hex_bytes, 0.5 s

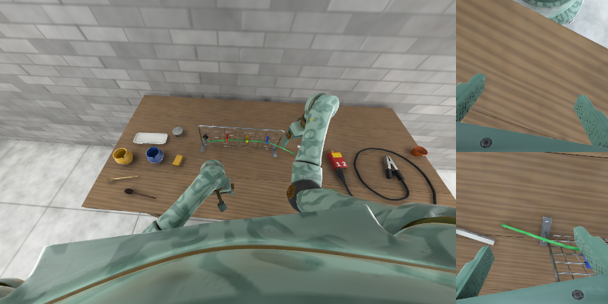R 295 545 387, -1 100 4, -97 -1 -23, 99. L -47 646 188, 0 100 0, -99 0 -12, 110. Base. Camera 1517, 0 85 53, 100 0 0

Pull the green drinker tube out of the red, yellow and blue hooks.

7C968996279B5F02104AC800800800800800800000800800800
